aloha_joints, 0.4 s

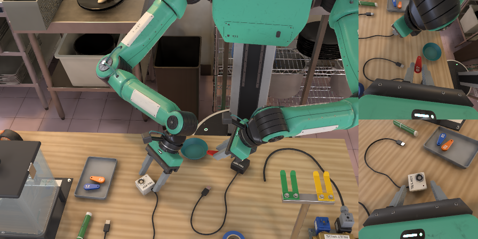R joints 54 36 -63 97 -157 99 90, 684 -275 24, 46 -42 -78, -67 -74 0, 66. L joints 65 16 -61 84 -92 78 -41, 617 -74 113, -11 -61 -79, -99 16 1, 21. Torso joints 642. Camera 1328 -18 1005, -67 -16 -73, -19 98 -4
[1.132, 0.282, -1.072, 1.459, -1.609, 1.353, -0.719, 0.19, 0.947, 0.625, -1.098, 1.697, -2.734, 1.722, 1.562, 0.60, 0.642]

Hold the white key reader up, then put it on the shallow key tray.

[1.132, 0.282, -1.072, 1.459, -1.609, 1.353, -0.718, 0.00, 0.948, 0.626, -1.100, 1.697, -2.730, 1.722, 1.564, 0.24, 0.642]
